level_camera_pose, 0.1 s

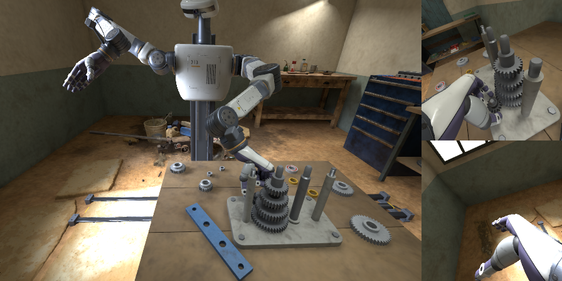R -473 119 704, -4 62 -78, -93 27 26, 96, tips 15 -12 123, 21 106 124, 4 106 125, -13 107 122, -28 104 102. L 137 348 390, 0 93 -36, -100 0 2, 25, tips 15 -19 124, 15 -74 126, 7 -45 65, -10 -42 58, -22 -41 53. Base. Camera 386, 1 43 90, 100 -3 0
R382530426496562422407527526096t500500500i500500500m500500500r500500500l500500500 L534587347500593464400500502025t500500500i500500500m500500500r500500500l500500500 B500500500

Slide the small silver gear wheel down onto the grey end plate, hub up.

Lt500501500i501500500m500501506r500501506l501501504
